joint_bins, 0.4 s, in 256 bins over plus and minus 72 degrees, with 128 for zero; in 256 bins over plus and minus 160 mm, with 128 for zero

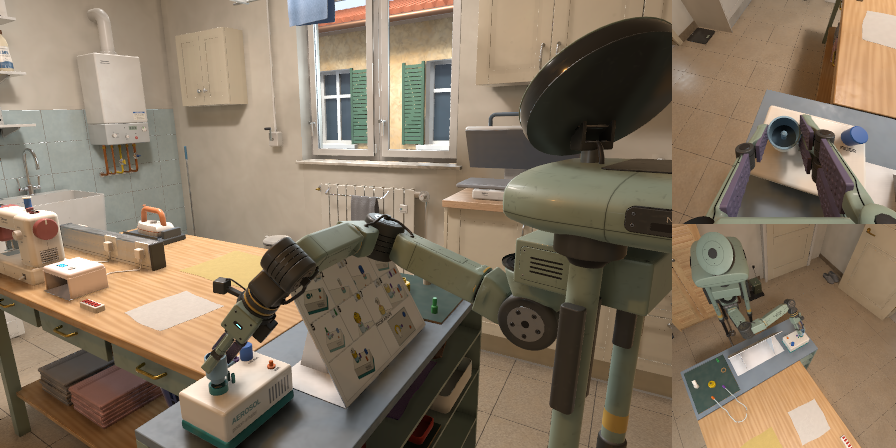R joints -8 107 -80 104 -110 91 81, 580 497 957, 55 31 -78, 51 -86 1, 38. Torso joints 574. Base. Camera -123 808 1382, 73 -64 -24, -66 -75 -3

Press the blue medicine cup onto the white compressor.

128 127 127 129 127 127 129 1 128 128 128 128
